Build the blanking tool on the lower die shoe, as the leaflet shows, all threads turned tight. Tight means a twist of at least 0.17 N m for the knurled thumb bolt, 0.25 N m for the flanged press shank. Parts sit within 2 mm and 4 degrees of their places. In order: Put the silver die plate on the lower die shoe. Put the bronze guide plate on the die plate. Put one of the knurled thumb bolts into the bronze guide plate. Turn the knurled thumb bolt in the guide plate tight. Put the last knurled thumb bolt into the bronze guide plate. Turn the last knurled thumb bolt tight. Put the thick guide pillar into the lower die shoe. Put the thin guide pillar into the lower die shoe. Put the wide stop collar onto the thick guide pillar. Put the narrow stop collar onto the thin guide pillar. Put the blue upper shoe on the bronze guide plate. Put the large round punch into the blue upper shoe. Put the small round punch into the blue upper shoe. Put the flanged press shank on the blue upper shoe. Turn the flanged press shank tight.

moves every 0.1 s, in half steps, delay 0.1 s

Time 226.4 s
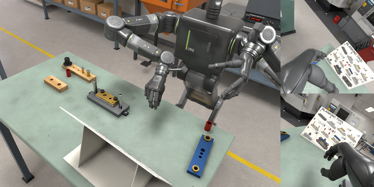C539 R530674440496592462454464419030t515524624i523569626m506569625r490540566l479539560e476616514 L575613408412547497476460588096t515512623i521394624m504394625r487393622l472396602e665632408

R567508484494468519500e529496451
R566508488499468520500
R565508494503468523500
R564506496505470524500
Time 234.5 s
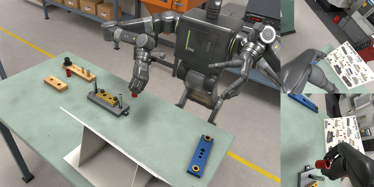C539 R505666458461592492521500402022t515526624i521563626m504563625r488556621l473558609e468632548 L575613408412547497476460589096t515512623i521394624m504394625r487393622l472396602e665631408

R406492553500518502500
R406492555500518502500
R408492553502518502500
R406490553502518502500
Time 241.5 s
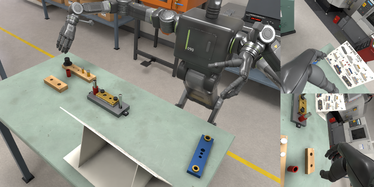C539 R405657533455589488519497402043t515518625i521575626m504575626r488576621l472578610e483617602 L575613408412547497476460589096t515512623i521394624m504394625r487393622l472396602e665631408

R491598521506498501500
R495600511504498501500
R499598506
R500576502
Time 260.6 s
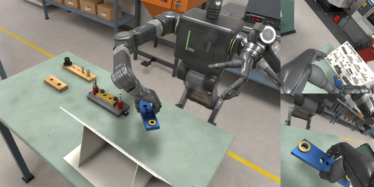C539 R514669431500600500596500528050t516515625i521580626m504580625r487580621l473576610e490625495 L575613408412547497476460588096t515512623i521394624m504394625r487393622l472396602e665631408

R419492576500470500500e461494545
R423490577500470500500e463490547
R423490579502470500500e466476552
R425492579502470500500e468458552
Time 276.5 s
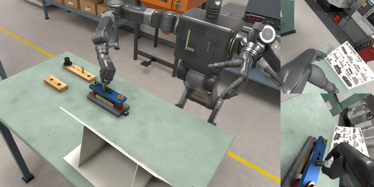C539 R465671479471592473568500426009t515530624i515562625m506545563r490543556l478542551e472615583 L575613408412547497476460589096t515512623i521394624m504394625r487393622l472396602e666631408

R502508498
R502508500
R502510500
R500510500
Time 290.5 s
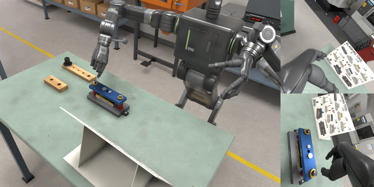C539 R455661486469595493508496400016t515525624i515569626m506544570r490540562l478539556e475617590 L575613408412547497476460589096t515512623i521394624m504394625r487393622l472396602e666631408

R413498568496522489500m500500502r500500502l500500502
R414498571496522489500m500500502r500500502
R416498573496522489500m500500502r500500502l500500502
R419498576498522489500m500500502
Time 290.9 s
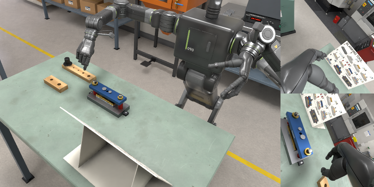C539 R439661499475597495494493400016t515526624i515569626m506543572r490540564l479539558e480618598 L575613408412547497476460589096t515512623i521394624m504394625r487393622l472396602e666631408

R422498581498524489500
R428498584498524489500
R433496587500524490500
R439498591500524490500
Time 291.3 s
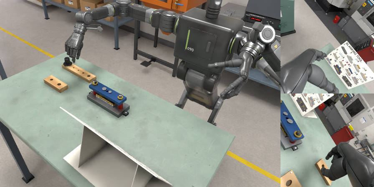C539 R420661518484599496474492404016t515526624i515569626m506543574r490540566l479539560e483619602 L575613408412547497476460589096t515512623i521394624m504394625r487393622l472396602e666631408

R440498593500526490500
R442498594500526490500
R446500594500526490500
R448512593503524488500
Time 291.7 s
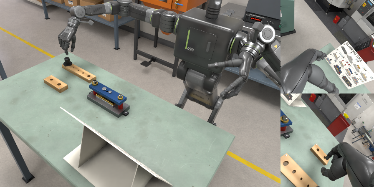C539 R407661539491600498456494410016t515526624i515569626m506543574r490540566l479539560e484619604 L575613408412547497476460589096t515512623i521394624m504394625r487393622l472396602e666631408

R450528585502524490500
R460556567502520492500
R471578549503514495500
R484574527
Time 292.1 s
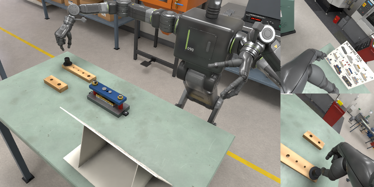C539 R397668557499600499442499419016t515526624i515569626m506543574r490540566l479539560e483619602 L575613408412547497476460589096t515512623i521394624m504394625r487393622l472396602e666631408

R493552511502502500500
R502526502
hold
hold
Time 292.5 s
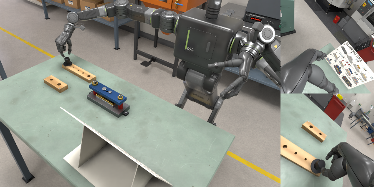C539 R395680561500600500439501420016t515526624i515569626m506543574r490540566l479539560e481620599 L575613408412547497476460589096t515512623i521394624m504394625r487393622l472396602e666631408

R500496498
hold
Rt500496501i500505501m499500505
Rt500485503i501516502m499505523
Rt500472501i504528500m498527543
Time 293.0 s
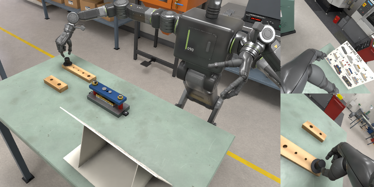C539 R395680561500600500439500421017t515525624i515570626m506543575r490540566l479539560e481620600 L575613408412547497476460589096t515512623i521394624m504394625r487393622l472396602e666631408

Rt501470498i508529497m498552544
Rt500477497i506521497m500556527
Rt500487497i505510498m503535507
Rm502517500
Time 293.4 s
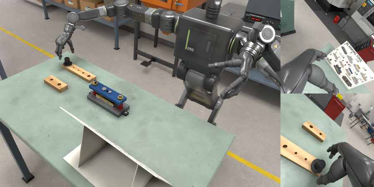C539 R395680561500600500439500421078t515496625i520599626m504579623r490540566l479539560e481620599 L575613408412547497476460589096t515512623i521394624m504394625r487393622l472396602e666631408

hold
hold
R501508496t500505501i500499500m500499500
R501518494t500512502i500494501m500493500
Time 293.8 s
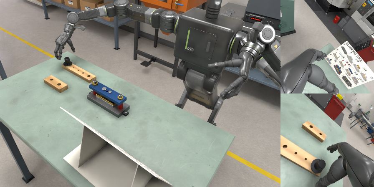C539 R395680561500600500439500421096t515488623i524606624m506606626r490540566l479539560e481620599 L575613408412547497476460589096t515512623i521394624m504394625r487393622l472396602e666631408

R501530494t500516501i500489501m500489500
R503534497t500513501i500486501m500489500
R503528497t500510500i500488500m500488500
R502518498t500511500i500489500m500488500
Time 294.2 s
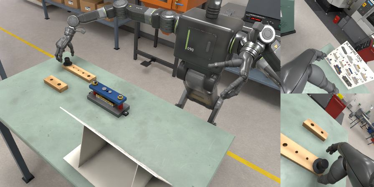C539 R395686560500600500439501421077t515503625i524594626m506596625r490540566l479539560e480620598 L575613408412547497476460589096t515512623i521394624m504394625r487393622l472396602e666631408

R500508498t500512500i500490500m500488500
Rt500504500i500489500m500488500
R502498498t500502500i500496500m500495500
Rt500502500i500496500m500496500
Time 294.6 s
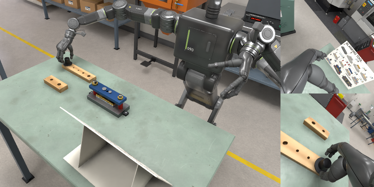C539 R395689560500600500439500421051t515515625i524580626m506581626r490540566l479539560e480621597 L575613408412547497476460589096t515512623i521394624m504394625r487393622l472396602e666631408

hold
Rt500501499m500498499
Ri500498500m500499500
Rt500505500i500494500m500495500
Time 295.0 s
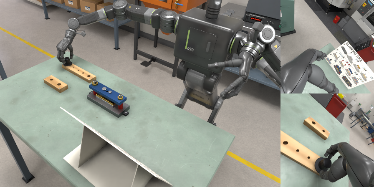C539 R395689560500600500439500421045t515516624i524576626m506576625r490540566l479539560e480621598 L575613408412547497476460589096t515512623i521394624m504394625r487393622l472396602e666631408

Rt500504500
Rt500504501i500494500m500495500
Rt500504500i500494500m500495500
Rt500504500i500494500m500495500
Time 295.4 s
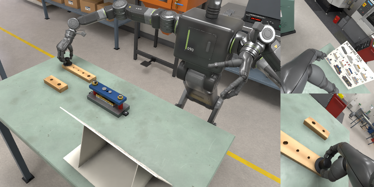C539 R395689560500600500439500421036t515520624i524570626m506572625r490540566l479539560e480621598 L575613408412547497476460589096t515512623i521394624m504394625r487393622l472396602e666631408

Rt500505500i500494500m500495500
Rt500505500i500498500m500495500
Rt499500500m500495500
Rt500507498i499495498m500497498r500500499l500500499
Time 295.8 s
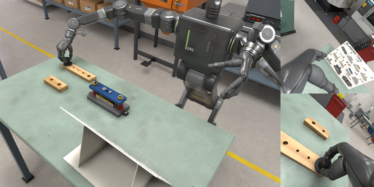C539 R395689560500600500439500421028t515524625i524565626m506567626r490540566l479539560e480621598 L575613408412547497476460589096t515512623i521394624m504394625r487393622l472396602e666631408

Rt501515496i499491497m500494497r500500497l501500497
Rt501516496
R502476498m500494498r500500497l501501497
R503450497i499492498r500500497l501500497
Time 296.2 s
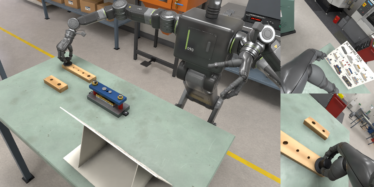C539 R395689560500600501439501420025t515525624i524564625m506566625r490540563l479539557e480621598 L575613408412547497476460589096t515512623i521394624m504394625r487393622l472396602e666631408

R517440489498488502500t501517496i499491498m500492497
R536450477498474502500t502519495i498490497r500500497l500500498
R549466472500464500500t502520494m500490496l500500498
R550480468500462500500i498490497r500501497l500500498
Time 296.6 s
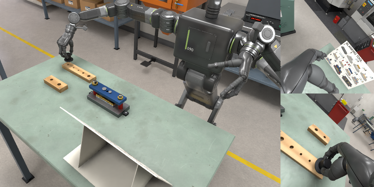C539 R400679558499600500449500414025t515525624i524563625m506566625r490540560l479540554e482619601 L575613408412547497476460589096t515512623i521394624m504394625r487393622l472396602e666631408

R550488470500462498500l500501498
R550490470500462498500r500501498
R550490468500462500500
R552490469500462500500
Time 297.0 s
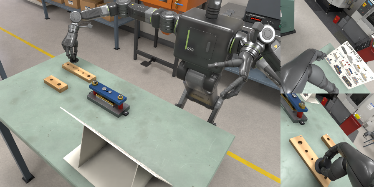C539 R410678551500600500476500403024t515526624i524563626m506566625r490541557l479541552e484619603 L575613408412547497476460589096t515512623i521394624m504394625r487393622l472396602e666631408

R552488471500462500500t503519495r500501499l500501499
R550488470500462500500
R550490470498462498500
R550490470498462498500r499501499
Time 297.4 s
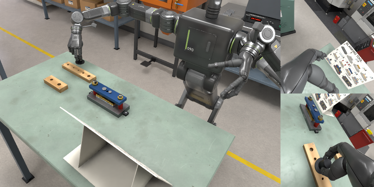C539 R421676545499600500503500400024t516525624i524563626m506566625r490542557l478541551e484618604 L575613408412547497476460589096t515512623i521394624m504394625r487393622l472396602e666631408

R550490468500462500500
R550490468500462500500
R552490471500460500500
R552488471500462500500
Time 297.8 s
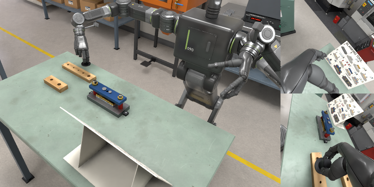C539 R431675539500600500531500405024t516525624i524563626m506566625r489543556l478542551e484618603 L575613408412547497476460589096t515512623i521394624m504394625r487393622l472396602e666631408

R550488468500462500500
R550490470500462498500
R550490470500462498500
R550490470500462500500
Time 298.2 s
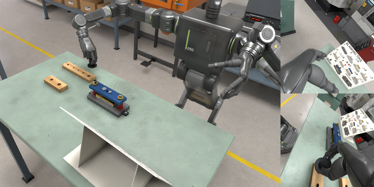C539 R441674533500600500557500418024t516525624i524563626m506566625r489543556l478542551e482619601 L575613408412547497476460589096t515512623i521394624m504394625r487393622l472396602e666631408

R546490467500462500500
R544490469500462500500
R540490466500462500500
R534490467500462500500
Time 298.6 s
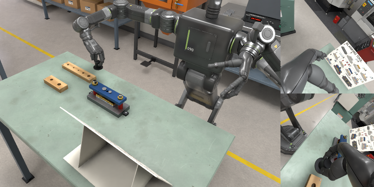C539 R450672527500600499575500434024t516525624i524563626m506566625r489543556l478542551e480619597 L575613408412547497476460589096t515512623i521394624m504394625r487393622l472396602e666631408

R529488463500462500500
R525488463500462500500e475498455
R521488460500462500500e473496449
R516490458502462500500e475496445
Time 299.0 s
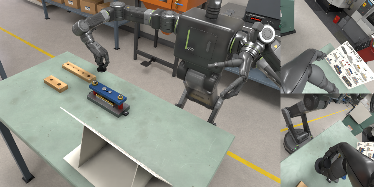C539 R456671519500600499592500461024t516525624i524563626m506566625r489543556l478542551e475620589 L575613408412547497476460589096t515512623i521394624m504394625r487393622l472396602e666630408

R513490460502464500500e476502441
R513488460500462500500e480498444
R513490460500462500500e482498443
R511490459500462500500e483498439
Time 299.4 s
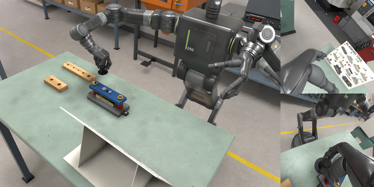C539 R459670511500600500599500488024t516525624i524563626m506566625r489543556l478542551e470619578 L575613408412547497476460589096t515512623i521394624m504394625r487393622l472396602e666631408

R512490458500462500500e485496437
R513488460500462500500
R513488460500462500500t501520494
R513490460500462502500
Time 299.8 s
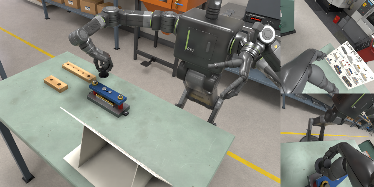C539 R461668503500600500599500512024t516525624i524563626m506566625r489543556l478542551e467619565 L575613408412547497476460589096t515512623i521394624m504394625r487393622l472396602e665631408

R513490460500462502500
R513490462500462500500e498490438
R511488459500462500500e501476439
R513488460500462502500e503466439
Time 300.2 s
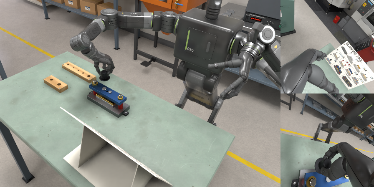C539 R463667493500600500590500543024t515526624i524563626m506566625r489543556l478542551e466618552 L575613408412547497476460589096t515512623i521394624m504394625r487393622l472396602e665631408

R513488462500462502500e507462440 Le502500500
R513490462502462500500e512460437
R513488462500462500500e514462438
R513488462500462502500e517466444
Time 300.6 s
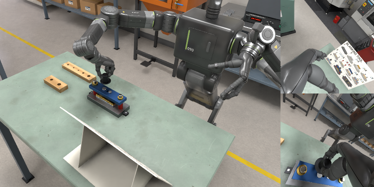C539 R465666484500600500575500566024t515526624i524563626m506566625r489543556l478542551e468611539 L575613408412547497476460588096t515512623i521394624m504394625r487393622l472396602e666631408

R513490462500462502500e519472445
R511490461500464500500e519484445
R509504471500472500500e514498458
R505520485500482500500e508506475
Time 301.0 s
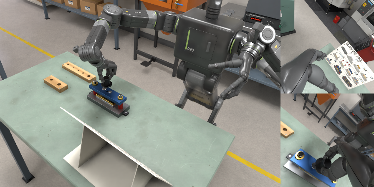C539 R468665476500600500554500584024t515526624i524563626m506566625r489543556l478542551e472605527 L575613408412547497476460588096t515512623i521394624m504394625r487393622l472396602e666631408

R503518497
hold
hold
R502496502
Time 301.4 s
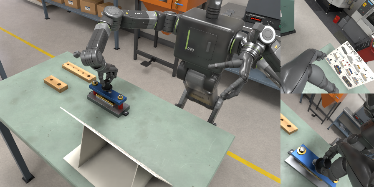C539 R468668475500600500550500587024t515526624i524563626m506566625r489543556l478542551e473606524 L575613408412547497476460588096t515512623i521394624m504394625r487393622l472396602e666631408

R502496500
hold
R502496502
R501500506
R500502508
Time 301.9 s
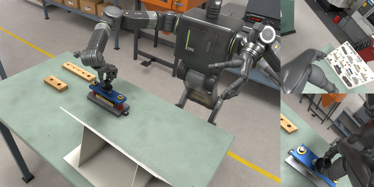C539 R468668475500600500550500587024t515526624i524563626m506566625r489543556l478542551e473606524 L575613408412547497476460588096t515512623i521394624m504394625r487393622l472396602e666631408

R501506506
R502506502
R500508502
R500508502
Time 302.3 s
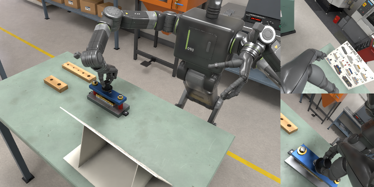C539 R468670475500600500550500587024t515526624i524563626m506566625r489543556l478542551e472607524 L575613408412547497476460589096t515512623i521394624m504394625r487393622l472396602e666631408

hold
R502496502
hold
hold
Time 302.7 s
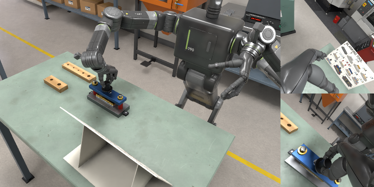C539 R468671475500600500550500587024t515526624i524563626m506566625r489543556l478542551e472608524 L575613408412547497476460589096t515512623i521394624m504394625r487393622l472396602e666631408

hold
hold
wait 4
R502496498500512500500
R504496499500532500500
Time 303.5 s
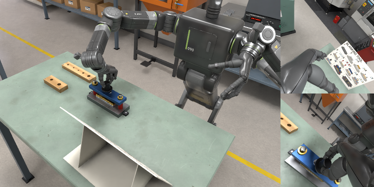C539 R468671475500600500550500587024t515526624i524563626m506566625r489543556l478542551e472608524 L575613408412547497476460588096t515512623i521394624m504394625r487393622l472396602e666631408

R504496499498564500500
R502496500498594500500e485508540
R502496500498608500500
R502496500498610500500e481504576
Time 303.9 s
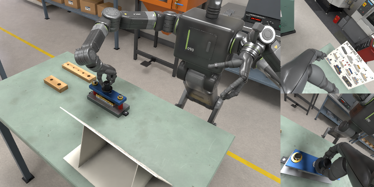C539 R468671475500600500576500565024t515526624i524564626m507566625r489543556l478542551e470609529 L575613408412547497476460589096t515512623i521394624m504394625r487393622l472396602e666631408

R502496500498612500500
R502496500500612500500t503519495e489498602
R500496502500612500500
R500498502498612500500e502492607
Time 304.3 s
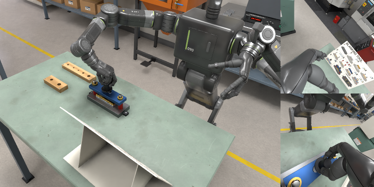C539 R468671475499600500598501481024t515526624i524563626m507566625r489543556l478542551e467610547 L575613408412547497476460589096t515512623i521394624m504394625r487393622l472396602e666631408

R500498502498608500500
R500496502498606500500
R500498502498594502500e515488571
R498498502500584502500
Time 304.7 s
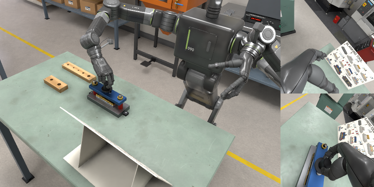C539 R468671475500600501563500422024t516526624i524564626m507566625r489543556l478542551e468609567 L575613408412547497476460589096t515512623i521394624m504394625r487393622l472396602e666630408

R498498502500576502500
R500498502500572500500
R500498502500570500500e503506513
R500498502500570500500
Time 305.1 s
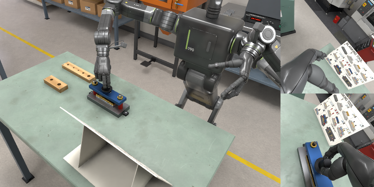C539 R468671475500600500500500400024t516526624i524564626m507566625r489543556l478542551e471606575 L575613408412547497476460589096t515512623i521394624m504394625r487393622l472396602e666631408

R500498502500574500500
R500496502500580502500
R500496502500586502500
R500498502500594500500e491476432
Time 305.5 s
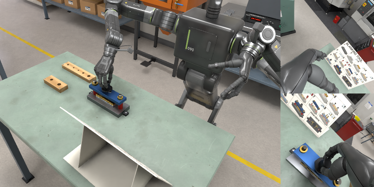C539 R468671475500600500449500414024t516526624i524564626m507566625r489543556l478542551e470606573 L575613408412547497476460589096t515512623i521394624m504394625r487393622l472396602e666630408

R498498500500606500500
R498496500500612500500
R500496502500612500500e501482387
R502498502500612500500
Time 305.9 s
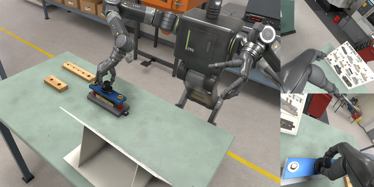C539 R468671475500600499404500471024t516526624i524564626m507566625r489543556l478542551e468602556 L575613408412547497476460589096t515512623i521394624m504394625r487393622l472396602e665631408

R502496502500604500500e512496402
R503496503502566500500
hold
R502496502500504500500
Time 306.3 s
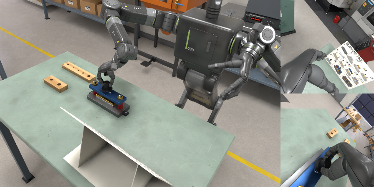C539 R468671475500600499406500535024t516526624i524564626m506566625r489543556l478542551e470601538 L575613408412547497476460588096t515512623i521394624m504394625r487393622l472396602e666631408

R502496502
R502498502t501514497i498491498m499492497
R502498500500494500500t500505499i499497499m500497499
R502496500500484500500t500499500i500501500m500501500
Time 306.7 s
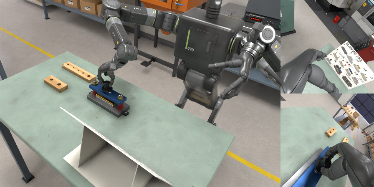C539 R468671475500600500408500539024t516526624i524564626m506566625r489543556l478542551e470601537 L575613408412547497476460589096t515512623i521394624m504394625r487393622l472396602e666630408

R502496502500464500500t500499500i500501500
R501496504500442500500t500498500i500501500m500502500e495494548
R501498504500418500500t499498500i500502500m500502500
R502498502500402500500t499495500i500506500m500505500r500499501l500499501
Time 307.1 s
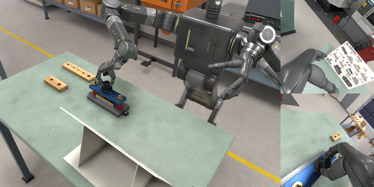C539 R468671475500600500402500522028t516524624i524566626m506568626r489543556l478542551e469600543 L575613408412547497476460588096t515512623i521394624m504394625r487393622l472396602e666631408

R502498502500394500500t499496500i500507499r501497503e499514606
R501498504500394500500t499499500i500504499m500502500r500498506l501498505
R502498502500400500500r500499504l501499504
R500498502498404500500r500500503l501498504
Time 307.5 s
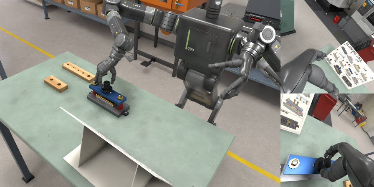C539 R468671475500600501417500444038t515520624i524573625m506573626r490540559l478540553e469603563 L575613408412547497476460589096t515512623i521394624m504394625r487393622l472396602e666631408

R500498500498412500500r500500502l501499503
R498498500498422500500r500500502e508506537
R498500500498428500500r500500502
R498498500498430500500r500500502l500500501
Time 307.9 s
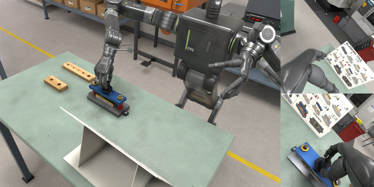C539 R468671475500600501467500406037t515521624i524572625m506572626r490540563l479538557e470607575 L575613408412547497476460589096t515512623i521394624m504394625r487393622l472396602e666631408

R500498500500428500500r500500502l500500501e495526495
R500496500500428500500r500500502e491534484
R500500500500420500500l500501501e488540473
R500500500500410500500
